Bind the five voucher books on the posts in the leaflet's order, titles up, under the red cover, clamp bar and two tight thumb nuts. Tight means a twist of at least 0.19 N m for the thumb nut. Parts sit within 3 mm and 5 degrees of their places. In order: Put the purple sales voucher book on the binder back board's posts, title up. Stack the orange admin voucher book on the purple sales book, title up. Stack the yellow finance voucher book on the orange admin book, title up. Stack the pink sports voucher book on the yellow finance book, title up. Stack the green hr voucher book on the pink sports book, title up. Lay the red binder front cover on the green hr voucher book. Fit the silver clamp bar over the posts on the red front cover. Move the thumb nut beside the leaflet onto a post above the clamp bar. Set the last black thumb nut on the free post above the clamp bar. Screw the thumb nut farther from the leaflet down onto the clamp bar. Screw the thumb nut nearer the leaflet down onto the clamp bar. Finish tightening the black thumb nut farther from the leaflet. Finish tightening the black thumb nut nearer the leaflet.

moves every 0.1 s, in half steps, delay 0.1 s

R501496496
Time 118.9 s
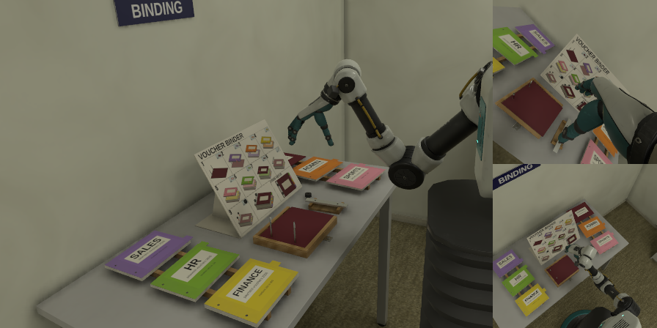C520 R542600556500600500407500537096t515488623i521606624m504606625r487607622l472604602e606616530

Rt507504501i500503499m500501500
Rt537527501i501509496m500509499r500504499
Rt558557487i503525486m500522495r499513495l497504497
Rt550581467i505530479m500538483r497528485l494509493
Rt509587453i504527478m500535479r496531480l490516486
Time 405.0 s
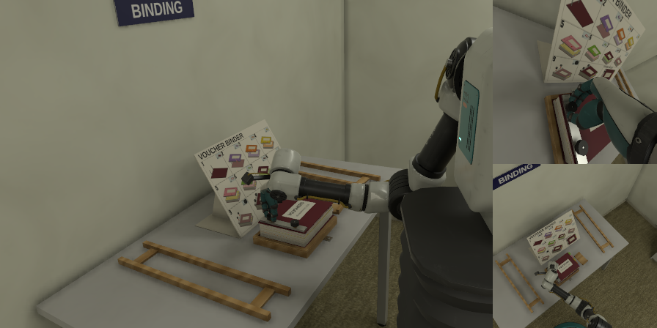C520 R508648535499600499482500598017t514531624i524564625m506562624r490542556l478542551e585611475

R497496497500604498500t501504499i500498500m500499500
R497496497500586498500t501500500i500501500m500501500
R498496500500530498500t501497500i500503500m500503500
R500496498500472498500t501496500i500505500m500504500
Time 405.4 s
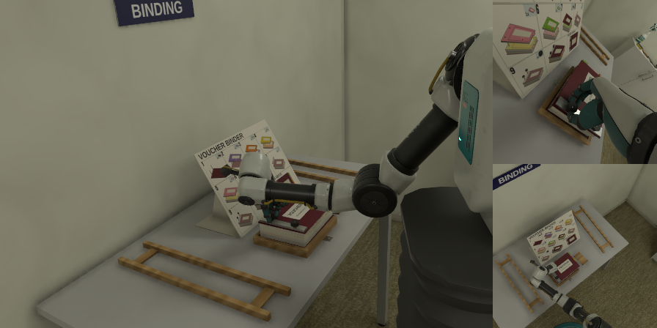C520 R507648534499600500552500585019t513530624i524565625m506563625r490542556l478542551e565603473

R502496499500422498500m500503500
R505496497500396500500i500502500
R505496497500386500500t501498500m500502500r500500503l500499501
R504496499500382500500r500499504l501498505
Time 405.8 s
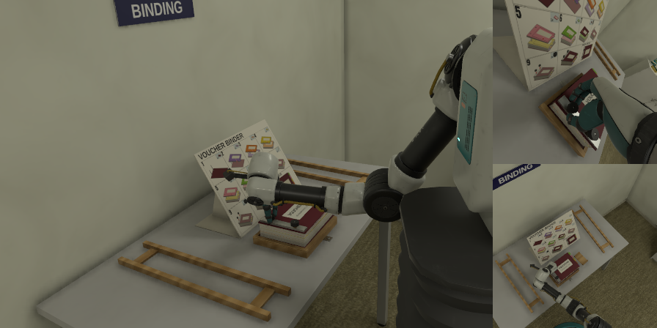C520 R507648535500600500513500599027t514527624i524569625m506567625r490542556l478542551e575609473

R502496500500384500500r500500505l500499504
R500496500500384502500r500500504l500499503
R500496498500388502500r500500503l500500502
R500494498500392502500
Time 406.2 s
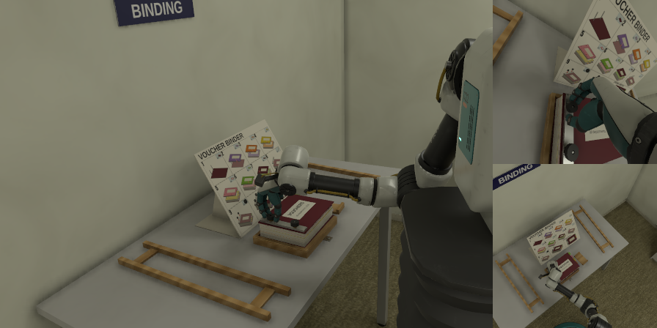C520 R507649535501600500435501576029t515525624i524569625m506569625r490542561l478540555e596610483

R500496500500400502500r500500502l500500502
R500496502498408501500
R500496502498412500500l500500502
R498494501498412500500r500499501l501500501
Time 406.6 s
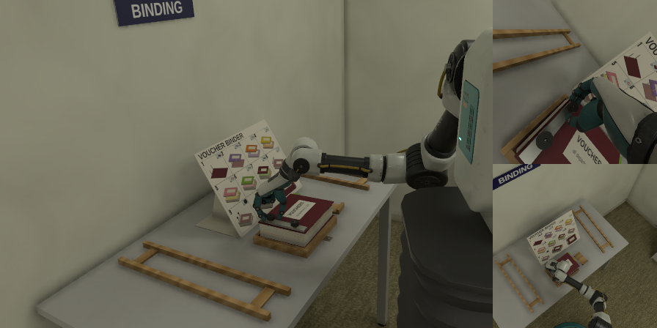C520 R508649535501600501401501515029t515525624i524569625m506569625r490542564l478540558e604601498

R500496502498410500500l501500501
R500494502498410500500r500499501
R498494500498410500500r500499501l500499501
R497494497498410500500
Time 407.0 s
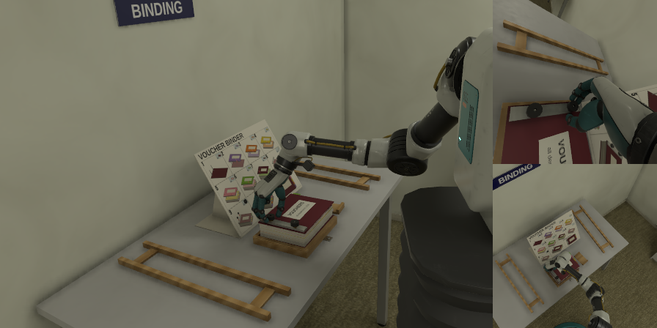C520 R508649536501600501412501453029t515525624i524569625m506569625r490541565l479540559e593594504

R499494496498422501500t500503500i500496500m500496500
R499494496498442500500
R503496497499474498500i500496500
R503494497500510498500t500503501i499501500m500497501
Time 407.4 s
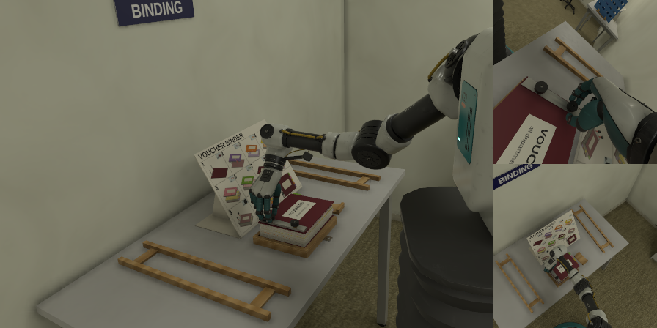C520 R507649536500600500448500415024t515527624i524567625m506566625r490540566l478539560e573587503

R506496499502546500500
R507496498502572500500t500499500i500499500m500501500
R505496495500584500500t501508498i499492499m500496498r500500499l501501499
R503496495500590500500t502517494i499488497m500491496r500500497l501500497
